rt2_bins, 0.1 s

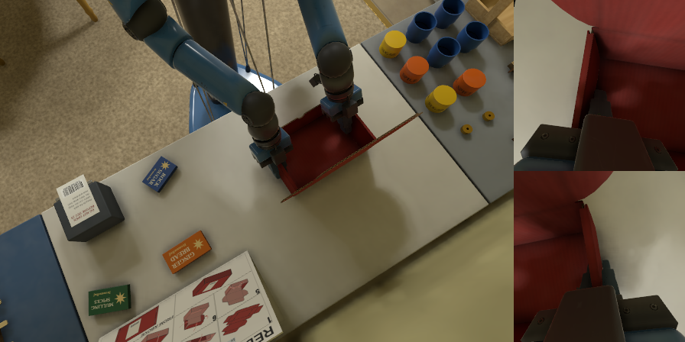R 503 -102 25, 45 0 -89, 0 -100 -1, 13. L 499 123 34, 46 9 -88, -1 -99 -10, 0. Base. Camera 663 -248 804, -24 12 -96, 53 85 -3

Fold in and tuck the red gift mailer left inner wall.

0 128 128 128 128 128 128 233 128 131 128 129 128 128 255 128 128 128
